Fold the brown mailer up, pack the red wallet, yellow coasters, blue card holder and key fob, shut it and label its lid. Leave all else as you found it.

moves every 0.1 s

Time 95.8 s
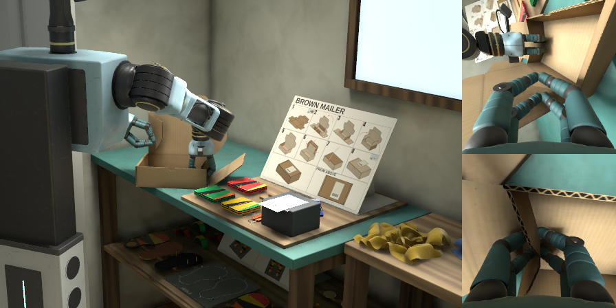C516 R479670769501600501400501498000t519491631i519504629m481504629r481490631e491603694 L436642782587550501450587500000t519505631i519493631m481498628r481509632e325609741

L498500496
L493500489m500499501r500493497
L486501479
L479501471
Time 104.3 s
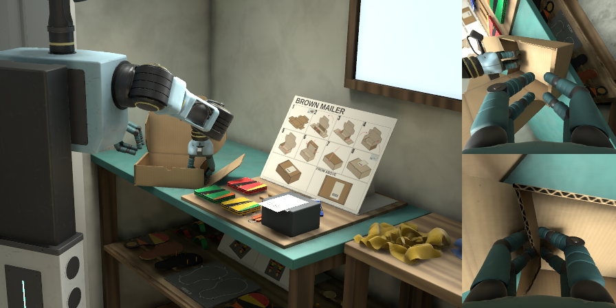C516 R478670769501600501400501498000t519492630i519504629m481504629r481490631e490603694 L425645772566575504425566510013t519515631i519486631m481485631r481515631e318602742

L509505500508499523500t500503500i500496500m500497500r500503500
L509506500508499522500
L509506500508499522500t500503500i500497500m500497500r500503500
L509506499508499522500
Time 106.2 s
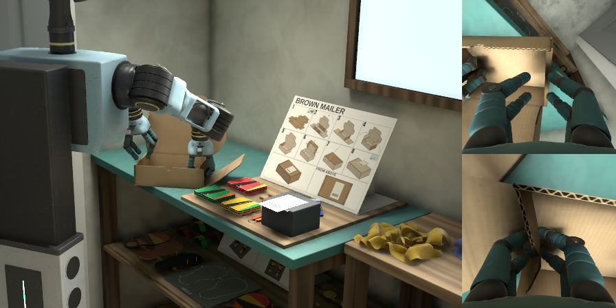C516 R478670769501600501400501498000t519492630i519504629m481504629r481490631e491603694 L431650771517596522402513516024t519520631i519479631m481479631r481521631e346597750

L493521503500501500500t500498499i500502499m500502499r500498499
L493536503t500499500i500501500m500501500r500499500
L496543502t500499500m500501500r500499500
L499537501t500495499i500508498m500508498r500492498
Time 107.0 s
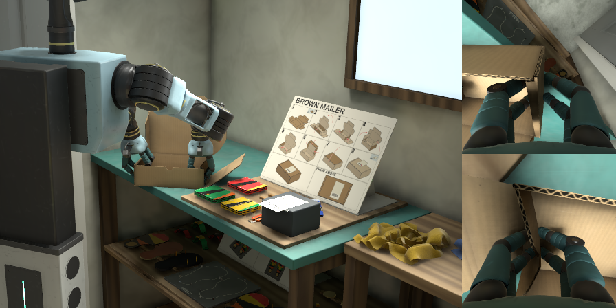C516 R478670769501600501400501498000t519492630i519504629m481504629r481490631e491603694 L428667772517596522402513517011t519515631i519488630m481488630r481515630e344603748

R499501497t500518491i500478487m500478487r500528485 L502502500t500489495i500517492m500517492r500481492
R499499497t500506497i500492496m500492496r500510496 Lt500480490i500527483m500527483r500470483
R499498497t500499500i500501500m500501500r500499500 Lt500481490i500525484m500525484r500470482
R500498497t500497500i500503500m500503500r500497500 Lt500482491
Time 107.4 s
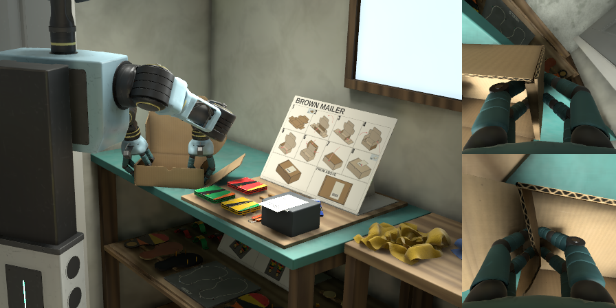C516 R478669769500600500400500497000t519489631i519506629m481506630r481488632e491604693 L428667772517596522402513517003t519512629i519492628m481492628r481512629e344603748

R502499497t500500499i500500499m500500499r500500499 L501499498r500472483
R503499498t500499499i500502499m500501499r500499499 Lt500483492
R503499498t500495500i500506500m500506500r500495499 L499500499
R503498498t500492501i500511502m500511501r500493500
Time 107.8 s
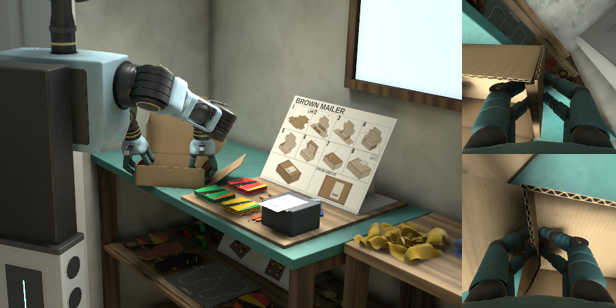C516 R480669768500600500400500497008t519486631i519510629m481510629r481485631e492603693 L429667772517596521402513517003t519512629i519492628m481492628r481512629e345603748

R502495498m500510501r500493500
R502482499t500497500m500507501r500497500
R501466499i500504501
R500451499
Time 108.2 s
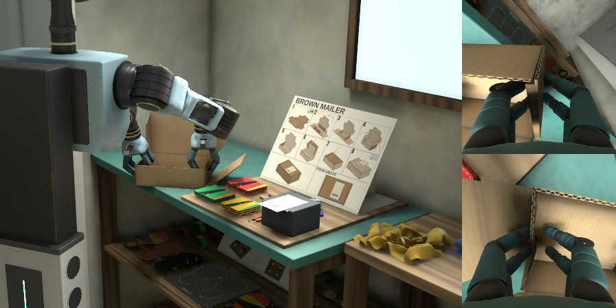C516 R481661768500600500400500497020t519481631i519518631m481518631r481480631e494602692 L429667772517596521402513517003t519512629i519492628m481492628r481512629e344603748

R500444498500501501500 L499500501500501499500
R500447496501503503500 L496499508500505499500e497494503
R501456492502505506500i500499500r500501500 L493499517500510500500
R503471487503509510500t500504499i500493498m500495499r500506499 L490499526500515500500
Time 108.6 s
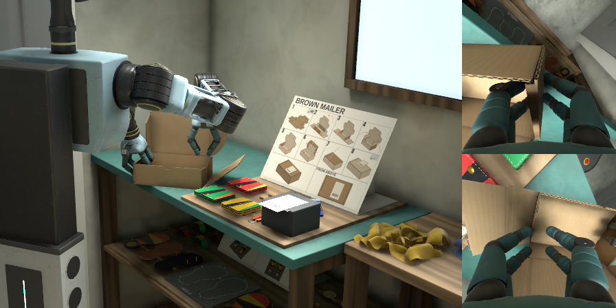C516 R481644767496600503400496501021t519481631i519518631m481519631r481481631e499597691 L427667776519596520404513525003t519512629i519492628m481492628r481512629e343602748

R504484483504512513500t500502500i500498500m500498500r500503500 L489499532500518500500
R505492480505515516500t500504499i500494498m500494498r500506498 L489499534501519499500
R505494479505515517500t500499501i500501501m500501501r500499501 L490499535501520499500
R505494478506516517500t500502499i500496499m500497499r500504499 L490499534501520499500
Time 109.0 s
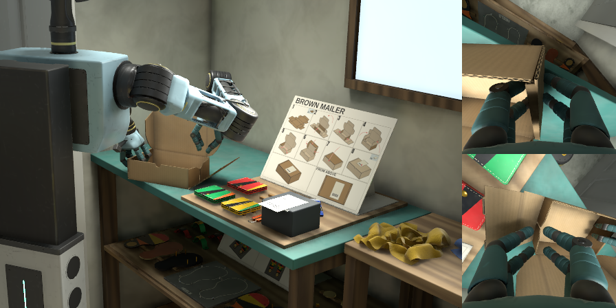C516 R482640761479597511404477517014t519484631i519514630m481515630r481484630e506599681 L424667788523596515413514547003t519512629i519492628m481492628r481512629e342599749

R505495478506515517500t500499501i500502501m500503501r500498501e518507463 L492498534500520500500
R504495479506515517500t500503499i500496499m500496499r500504499e517505462 L493499533500519500500
R504495479505516517500t500501501i500501501m500500501r500500501 L495499530500518500500
R504495479505516517500t500503499i500495499m500495499r500505499 L496499522501513499500
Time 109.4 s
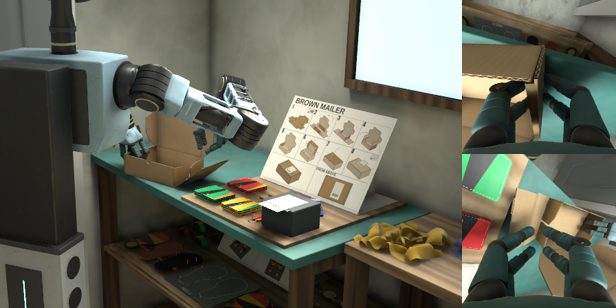C516 R483638754464590524415457532011t519486631i519513630m481514630r481486631e512601667 L422667800526596509426514565003t519512629i519492628m481492628r481512629e346598750

R504495479506516517500t500500501i500501501m500500501r500500501 L497499513501508499500t500487494i500519489m500519489r500478488
R504495479506515517500t500503499i500495499m500496499r500504499 L498499505501504500500t500496498i500507497m500507497r500492497
R504495478506515517500t500499501i500501501m500502501r500499501 Lt500501500i500499500m500499500r500501500
R504495479506515517500t500503499i500496499m500496499r500504499 Lt500503500i500497500m500497500r500503500
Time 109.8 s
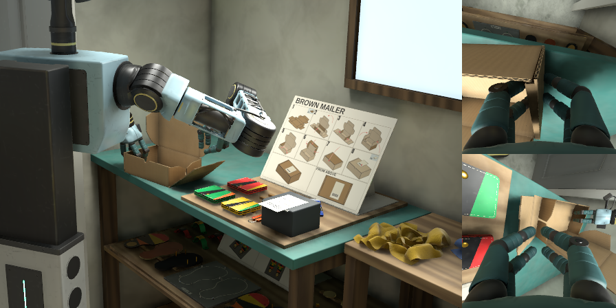C516 R485636747452579538433439542007t519487631i519511631m481512630r481488631e516601651 L422667802526596508429513569007t519514629i519490629m481490629r481513630e349597750

R504495480506514516500t500500501i500502501m500501501r500499501 Lr500503500
R502496485504511512500
R501497491503506508500i500503501 Lt500503500i500495500m500495500r500503500
R499499496501503504500 L500500498501499501500t500505501i500492501m500492501r500504500
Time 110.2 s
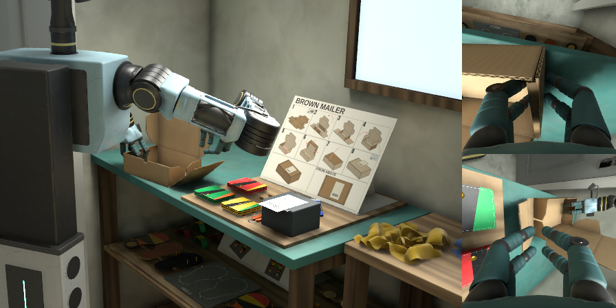C516 R486635743447570548448429546008t519488631i519512631m481512631r481488631e518597640 L422667802526596508429513569013t519517629i519487629m481487629r481516630e349597750

L502500497503499502500t500508502i500490502m500490502r500507501
L502499496503499503500t500506502i500492502m500492502
L502499496503499503500t500506501i500492501m500492501r500507501
R499499498 L502498496503499503500
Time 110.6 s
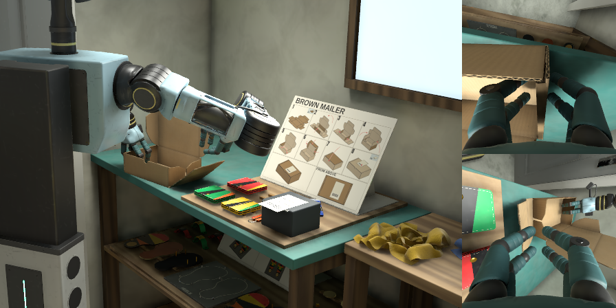C516 R486635742447570549449428547009t519488631i519512631m481512631r481488631e518597639 L423667801523597512428508569031t519524631i519477631m481477631r481523631e349597750

L502499496503499503500t500504500i500494500m500494500r500506500
L502499496503499503500t500503500r500504500
L502500496503499503500t500504500i500495500m500496500r500504500
L502500497503499503500
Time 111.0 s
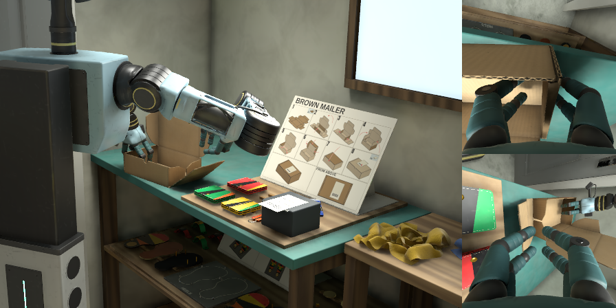C516 R486635742447570549449428547009t519488631i519512631m481512631r481488631e518597639 L424667800519597516427503568041t519529631i519471631m481472631r481528631e350597750

L502502497502499503500
L500506498
L499511498
L499513499
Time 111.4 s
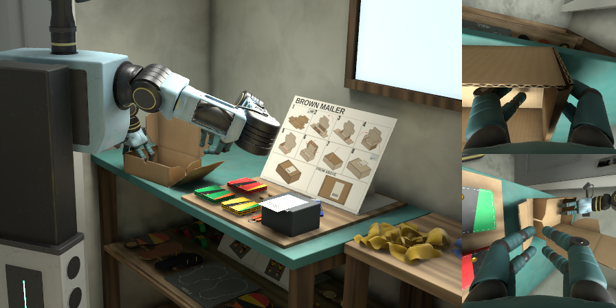C516 R486635742447570549449428547009t519488631i519512631m481512631r481488631e518597639 L424669800516597517426500567043t519530631i519470630m481471631r481529631e352597750

L499511499501500500500
L498511499
Li500498502
Li500497503
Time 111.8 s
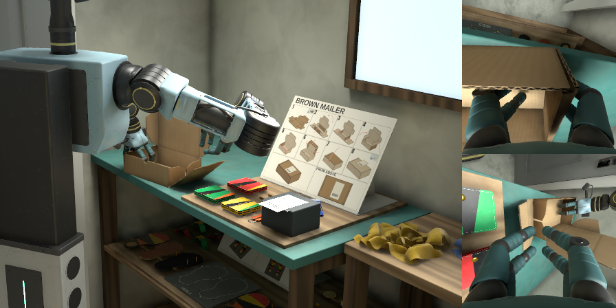C516 R486635742447570549449428547009t519488631i519512631m481512631r481488631e518597639 L425669799517597517426501567041t519530631i519472629m481471631r481530631e353598750

hold
Li500496504
Li500495504
Li500495504
Li500494504
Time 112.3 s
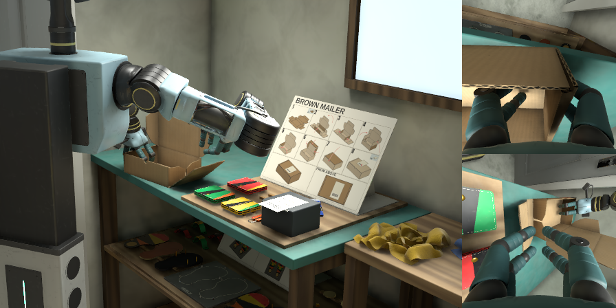C516 R486635742447570549449428547009t519488631i519512631m481512631r481488631e518597639 L425669799517597516426502567041t519530631i519473630m481471631r481530631e353598750

R498500502 Li500493504
Li500493504
Li500492504
hold
Li500491504
hold
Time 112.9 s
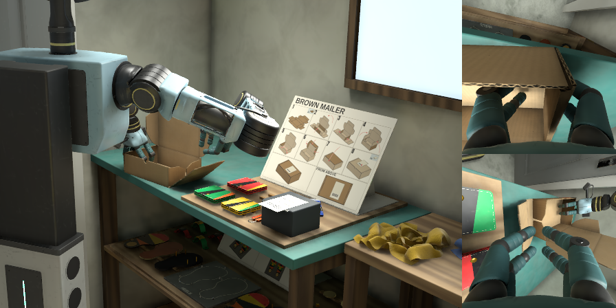C516 R486635742447570549449428547009t519488631i519512631m481512631r481488631e518598639 L425669799518597516426502567041t519530631i519473631m481471631r481530631e353598750

R497500505500502500500t500501500i500499500m500499500 Li500490503
R494501513501507500500 Li500489503
R489502522501513500500t500503499i500496499m500497499r500504499
R485503530501518501500t500501500i500499500m500499500r500502500 Li500488502
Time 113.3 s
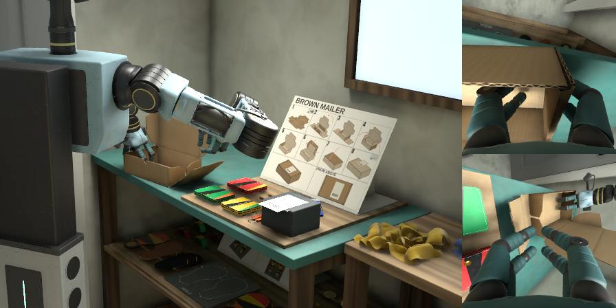C516 R484635746451569553452428550006t519489631i519511631m481511631r481488631e517599641 L424669799518597516426502567041t519530631i519473631m481471631r481530631e353598750

R482503535501521501500t500505500i500495500m500496500r500505500
R481503537502522501500t500505500r500504500 Li500488502
R482502538502522501500t500505500i500495500m500496500r500505500 L498512500i500488502
R485502538502521501500t500503500i500496500m500496500r500504500 Li500487502
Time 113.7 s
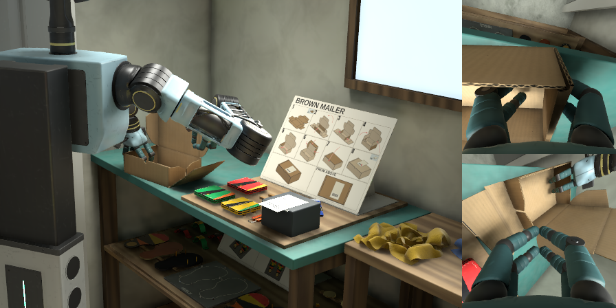C516 R478637760466568565469426560000t519494632i519507632m481508631r481493631e514606649 L424669800518597516426502567042t519530631i519471631m481471631r481530631e353598750

R494502538502518500500t500504498i500495498m500496498r500505498
R507501537501512500500t500506497i500492496m500493497r500507497
R515500537t500505498i500493497m500494498r500506498 Li500488503
R516500537m500495498 Li500488503
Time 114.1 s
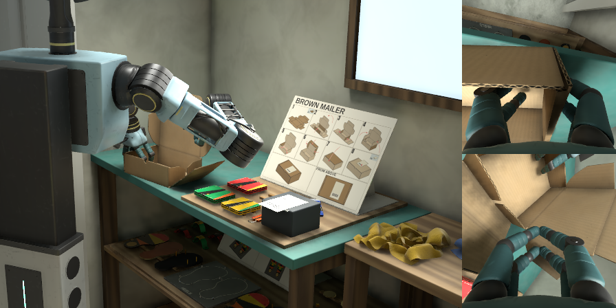C516 R480637773475567570477426563000t519495631i519507631m481506631r481494631e509611660 L424669800518597516426502567043t519530631i519471631m481471631r481530631e353598750

R512500531r500505498
R506500520 Li500487503
R498500500t500504498i500494497
R489500479t500503498
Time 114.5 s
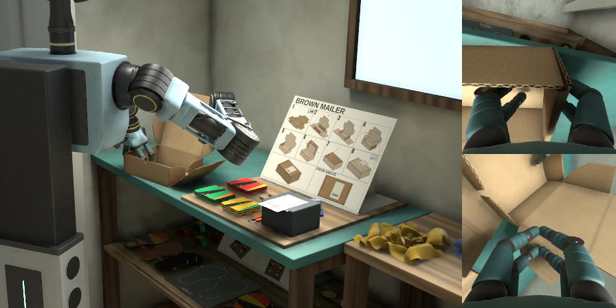C516 R481637778475567570478426563000t519495631i519507631m481506630r481494632e507611666 L424669800518597516426502567043t519530631i519470631m481471631r481530631e353598750

R486500461
R489497449m500496498r500505497
R497494444i500495498
R506492443 Li500487503
